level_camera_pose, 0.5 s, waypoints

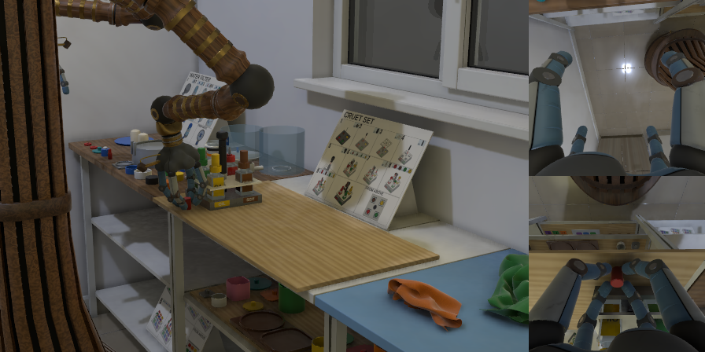R -230 660 2248, 18 98 10, 25 -15 96, 33, tips 0 -27 179, 27 0 179, 0 26 179, -27 0 178. L -772 389 2687, 0 100 0, 94 0 -33, 195, tips 0 110 179, 110 0 179, 0 -110 179, -110 0 179. Base. Camera 698, 0 25 97, 100 0 0
R443665812518598510525485596033t500500500i500500500m500500500r500500500 L307597922500600500594500467195t500500500i500500500m500500500r500500500 B500500500

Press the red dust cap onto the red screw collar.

R443665812518598510525485596021t500506499i495500499m500494499r504500499
